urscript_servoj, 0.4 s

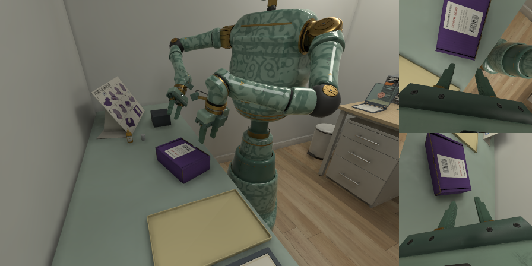R joints 83 57 -117 120 18 -35 15, 465 -166 978, 61 46 -65, 71 6 71, 40. L joints 56 30 -59 93 101 -107 1, 479 113 981, 2 -26 -97, -100 -8 0, 47. Torso joints 422. Base. Camera 863 581 1314, -53 -71 -46, -80 60 -1
servoj([1.4465, 0.9968, -2.0366, 2.0873, 0.3215, -0.6033, 0.2659]) # right
rq_move(162) # right
servoj([0.9843, 0.5189, -1.0272, 1.6288, 1.7548, -1.8645, 0.0105]) # left
rq_move(146) # left
set_torso([0.422])
set_base([0.000, 0.000, 0.0000])

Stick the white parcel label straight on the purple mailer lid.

servoj([1.4468, 0.9958, -2.0368, 2.0885, 0.3233, -0.6069, 0.2668]) # right
servoj([0.9886, 0.5284, -1.0265, 1.6296, 1.7736, -1.8733, 0.0071]) # left
set_base([0.000, 0.000, -0.0003])
